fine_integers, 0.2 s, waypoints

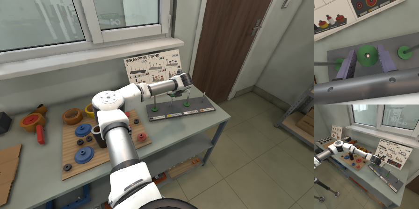R 936 58 138, 59 26 -77, 41 -91 1, 43. Base. Camera 252 17 659, 72 15 -67, 20 -98 0
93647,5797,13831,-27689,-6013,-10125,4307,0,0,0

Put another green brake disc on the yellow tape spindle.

93764,5975,12782,-27690,-6021,-10123,3828,2,-1,0
